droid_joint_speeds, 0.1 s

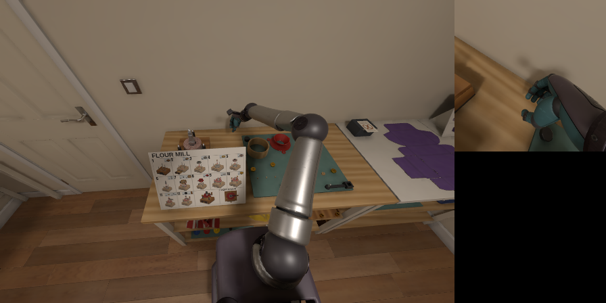R joints 24 63 43 64 -31 29 9, 755 57 118, -5 25 -97, 99 13 -1, 23, tips 15 28 124, 21 66 125, 4 67 125, -12 67 121, -28 69 109. Torso joints 727. Base. Camera 21 147 759, 65 -5 -76, -8 -100 0

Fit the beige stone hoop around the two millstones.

[0.47, -0.04, 0.01, 0.28, 0.21, -0.19, 0.06, 0.82, 0.001, 0.047, -0.017, 0.000, -0.027, -0.002, 0.000, -0.014, -0.001, 0.000, 0.000, 0.000, 0.000, 0.000, 0.000, 0.000, 0.000, 0.000, 0.00]
